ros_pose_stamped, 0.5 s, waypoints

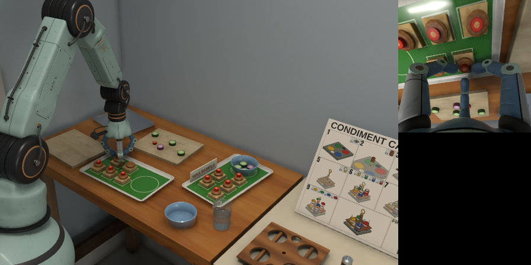R 398 96 831, 0 0 -100, 66 75 0, 28, tips 0 -22 132, 19 11 132, -18 11 132. Base. Camera -535 -900 1663, 72 51 -48, 59 -81 3
pose: {position: {x: 0.3982, y: 0.0963, z: 0.8309}, orientation: {x: 0.351, y: 0.937, z: 0.000, w: 0.002}}
gripper: {position: 0.0277}
thumb: {thumb_x: 0.0000, thumb_y: -0.0221, thumb_z: 0.1321}
index: {index_x: 0.0188, index_y: 0.0114, index_z: 0.1322}
middle: {middle_x: -0.0184, middle_y: 0.0109, middle_z: 0.1320}
base: {forward: 0.0000, left: 0.0000, turn_left: 0.000}

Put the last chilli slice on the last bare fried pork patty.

pose: {position: {x: 0.4553, y: 0.0907, z: 0.8743}, orientation: {x: 0.411, y: 0.912, z: 0.000, w: 0.002}}
gripper: {position: 0.0275}
thumb: {thumb_x: 0.0000, thumb_y: -0.0219, thumb_z: 0.1321}
index: {index_x: 0.0187, index_y: 0.0114, index_z: 0.1321}
middle: {middle_x: -0.0192, middle_y: 0.0107, middle_z: 0.1329}
base: {forward: 0.0003, left: 0.0001, turn_left: 0.000}
